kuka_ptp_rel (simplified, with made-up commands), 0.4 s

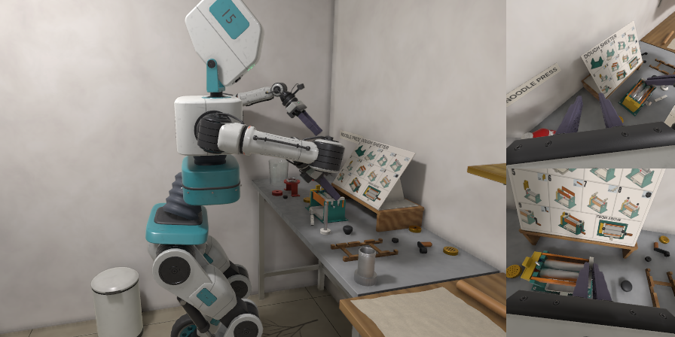R joints 80 20 -97 116 -146 87 94, 498 -13 100, 67 7 -74, 10 -99 0, 9. L joints 104 80 -88 111 -82 59 0, 533 313 294, 60 -37 -71, -52 -85 0, 40. Torso joints 258. Base. Camera 0 -1262 536, 15 96 -24, 99 -15 -1

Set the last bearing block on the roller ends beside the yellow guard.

R: PTP_REL {A1 0.14, A2 0.00, A3 0.17, A4 0.35, A5 0.17, A6 0.35, A7 0.09}
R: GRIP(23.9)
L: PTP_REL {A1 0.02, A2 0.05, A3 0.01, A4 0.07, A5 -0.01, A6 0.01, A7 0.02}
